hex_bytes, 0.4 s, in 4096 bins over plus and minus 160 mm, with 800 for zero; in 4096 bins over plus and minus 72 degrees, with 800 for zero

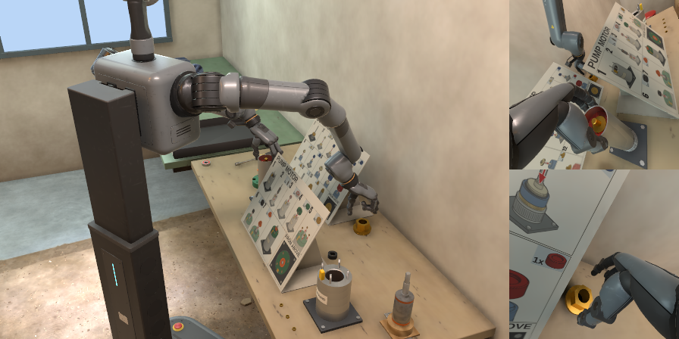R 367 994 1502, 0 100 -1, 100 0 -3, 50, tips 17 1 124, 28 91 125, 6 44 75, -13 40 66. L 26 877 1700, 2 100 1, -87 2 50, 57, tips 16 -10 124, 27 -84 125, 6 -84 124, -14 -43 56. Base. Camera 1857, -1 48 88, 100 2 0

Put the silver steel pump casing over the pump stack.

8008008008008008007C280080080080080080080080080080080080080A80380580E809C738EC800800800800800800800800800800800800800800800
